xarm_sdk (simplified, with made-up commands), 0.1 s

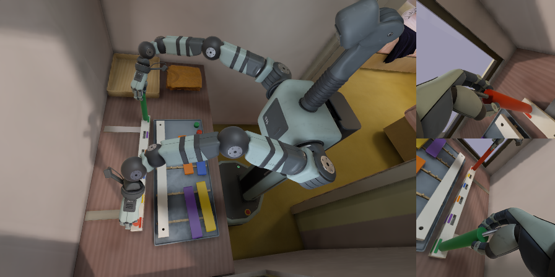R 647 -261 1006, 0 0 -100, 42 91 0, 21, tips 13 22 104, 20 56 106, 6 54 105, -9 34 51. L 658 267 1007, 0 0 -100, -17 -99 0, 21, tips 13 -22 104, 20 -56 105, 5 -55 105, -8 -34 52. Base. Camera 546 391 1727, -22 -49 -84, -98 11 19
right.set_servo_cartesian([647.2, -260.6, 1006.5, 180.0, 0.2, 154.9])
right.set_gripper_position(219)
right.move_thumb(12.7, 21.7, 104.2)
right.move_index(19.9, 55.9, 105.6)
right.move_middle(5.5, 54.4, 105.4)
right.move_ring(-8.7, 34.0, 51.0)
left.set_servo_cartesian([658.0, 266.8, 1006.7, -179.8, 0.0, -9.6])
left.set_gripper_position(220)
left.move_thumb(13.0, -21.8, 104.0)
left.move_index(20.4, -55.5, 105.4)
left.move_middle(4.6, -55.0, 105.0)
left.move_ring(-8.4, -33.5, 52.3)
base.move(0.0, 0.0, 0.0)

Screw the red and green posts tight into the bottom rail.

right.set_servo_cartesian([647.3, -260.7, 1006.3, 180.0, 0.2, 154.9])
right.set_gripper_position(61)
right.move_thumb(14.6, 41.3, 97.7)
right.move_index(18.2, 45.0, 102.5)
right.move_middle(5.2, 44.8, 102.0)
right.move_ring(-8.7, 34.0, 50.7)
left.set_servo_cartesian([657.6, 267.6, 1007.0, -179.8, 0.0, -9.6])
left.set_gripper_position(61)
left.move_thumb(14.8, -39.7, 98.4)
left.move_index(18.4, -44.6, 102.4)
left.move_middle(4.4, -44.4, 101.2)
left.move_ring(-8.4, -33.5, 51.1)
